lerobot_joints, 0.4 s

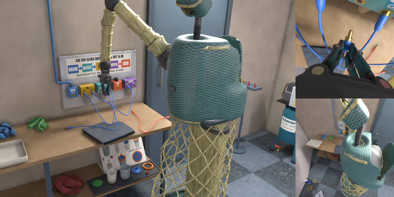R joints 147 34 -54 122 36 -15 -4, 318 -701 1019, -1 -1 -100, -100 1 1, 15. Torso joints 824. Base. Camera 1121 1188 1774, -50 -79 -36, -85 52 3
{"j1.pos": 146.6, "j2.pos": 34.1, "j3.pos": -53.6, "j4.pos": 122.0, "j5.pos": 36.1, "j6.pos": -14.7, "j7.pos": -4.5, "grip.pos": 14, "t1.pos": 823.9, "forward.pos": 0.0, "left.pos": 0.0, "turn_left.pos": 0.0}

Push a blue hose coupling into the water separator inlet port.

{"j1.pos": 145.3, "j2.pos": 36.1, "j3.pos": -54.1, "j4.pos": 118.3, "j5.pos": 35.4, "j6.pos": -16.2, "j7.pos": -4.6, "grip.pos": 0, "t1.pos": 823.9, "forward.pos": 0.1, "left.pos": 0.0, "turn_left.pos": 0.0}
